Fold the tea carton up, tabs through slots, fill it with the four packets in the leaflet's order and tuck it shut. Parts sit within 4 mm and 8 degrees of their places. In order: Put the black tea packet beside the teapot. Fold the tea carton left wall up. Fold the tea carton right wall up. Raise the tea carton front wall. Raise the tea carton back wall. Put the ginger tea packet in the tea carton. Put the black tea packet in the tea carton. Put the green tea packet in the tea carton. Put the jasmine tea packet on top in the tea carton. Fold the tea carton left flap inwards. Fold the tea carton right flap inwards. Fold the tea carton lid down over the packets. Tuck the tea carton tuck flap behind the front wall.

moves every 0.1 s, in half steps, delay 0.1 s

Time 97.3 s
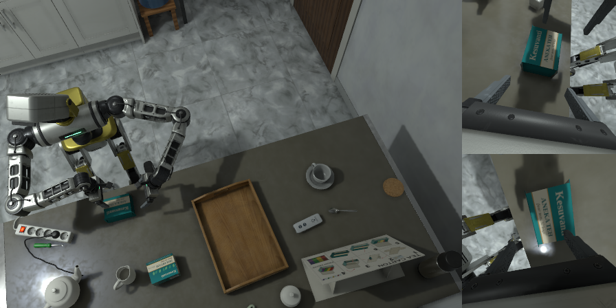C564 R330914394518598505528499404110e252871370 L377917400439577482472500596109e424872481

R450466460510500473500 L527482514
R465476472505500481500 L509496504
R485490486
R495498496501500497500
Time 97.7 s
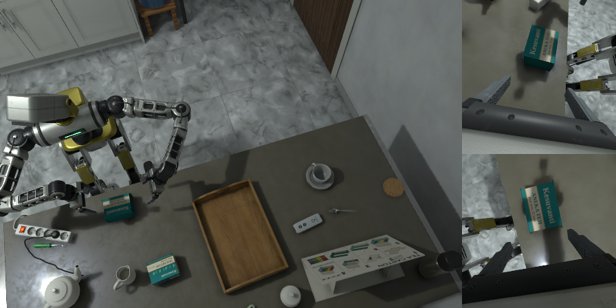C564 R322908388533594509527499404110e236872371 L380914402439577482472500596109e424871484

hold
R500500500
hold
hold
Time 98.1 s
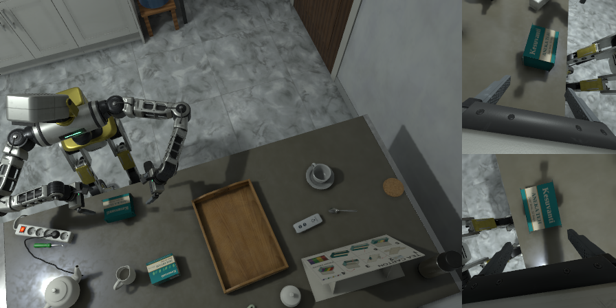C564 R322908388533594509528500404110e234873371 L380914402439577482472500596109e424871483

hold
hold
hold
hold
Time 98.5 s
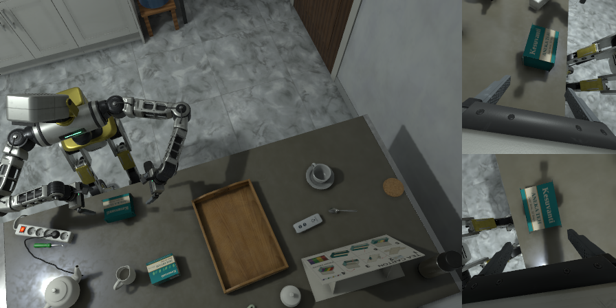C564 R322908388533594509528500404110e234873371 L380915402439577482472500596109e424871483

hold
hold
hold
hold
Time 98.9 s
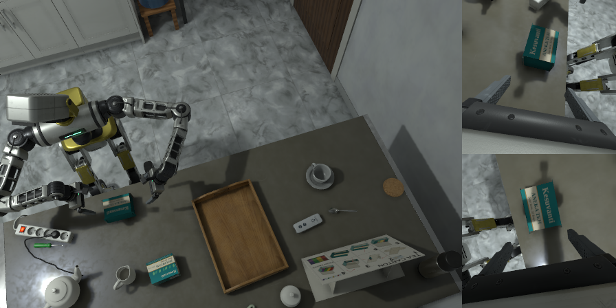C564 R322908388533594509528500404110e234873371 L380915402439577482472500596109e424871483

done
